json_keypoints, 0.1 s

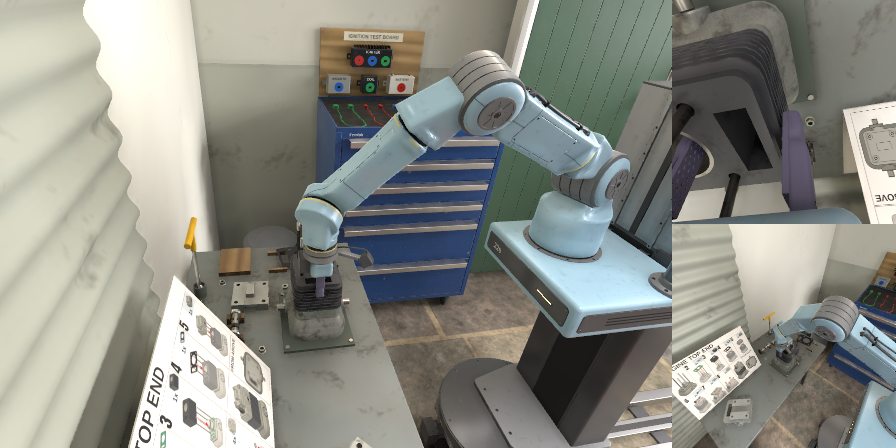R 635 28 147, -1 -1 -100, 0 100 -1, 58. Camera 745 663 691, -18 -84 -51, -98 18 5
{"arm": {"points": [636.0, 30.1, 267.5, 635.2, -10.8, 148.1, 635.4, 67.5, 146.9]}}

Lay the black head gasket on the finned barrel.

{"arm": {"points": [636.1, 30.5, 299.7, 635.4, -10.4, 180.3, 635.5, 67.9, 179.1]}}
